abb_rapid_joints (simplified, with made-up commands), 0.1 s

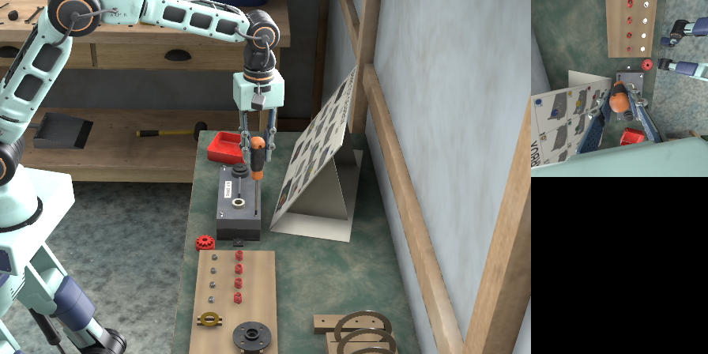R joints -17 28 10 81 -5 72 89, 521 219 238, 0 0 -100, -88 -47 0, 32. Torso joints 366. Base. Camera 799 -1054 1051, -16 81 -56, 98 22 3
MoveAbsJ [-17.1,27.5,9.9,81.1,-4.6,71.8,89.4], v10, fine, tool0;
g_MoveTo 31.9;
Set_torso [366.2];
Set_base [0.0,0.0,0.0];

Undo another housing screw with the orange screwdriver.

MoveAbsJ [-13.6,28.3,15.4,80.9,-7.8,72.4,61.3], v300, fine, tool0;
g_MoveTo 0.0;
Set_base [-0.1,-0.2,0.0];
